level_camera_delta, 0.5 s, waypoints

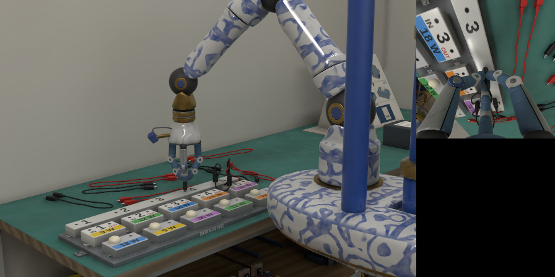R -70 517 1676, -1 100 0, 4 0 100, 2, tips 0 -9 146, 8 5 147, -8 5 147. Base. Camera 599, 0 24 97, 100 2 0

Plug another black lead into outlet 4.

R500518499500500500508t500516491i477487484m522487484 B500500500
